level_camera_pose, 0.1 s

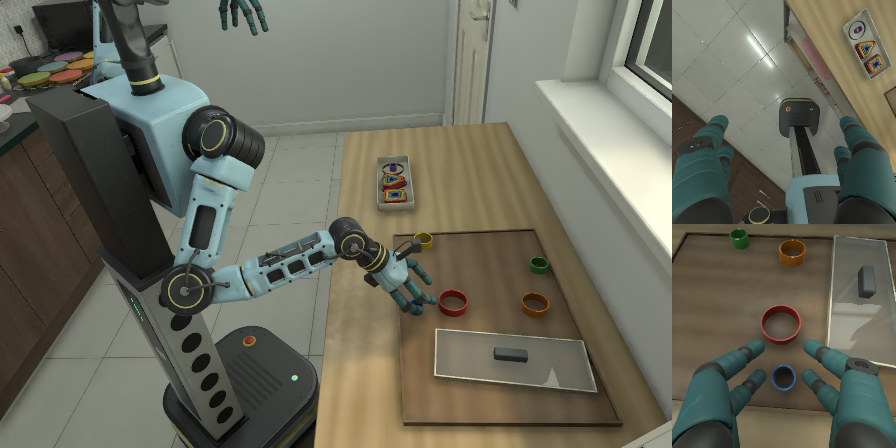R 109 717 676, 64 77 1, 1 0 -100, 39, tips 19 -27 131, 19 28 131, -19 28 131, -19 -28 132. L -282 298 1313, 0 100 0, 73 0 -68, 112, tips 19 66 131, 19 -66 131, -19 -66 131, -19 66 131. Base. Camera 775, -6 60 79, 99 10 0
R527679419564577501501500400039t500500500i500500500m500500500r500500500 L430575578500600500573500432112t500500500i500500500m500500500r500500500 B500500500

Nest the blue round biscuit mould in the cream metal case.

R527683419565576501501500400024t500505499i500493499m500493498r500508498 L429575578500600500573500432112
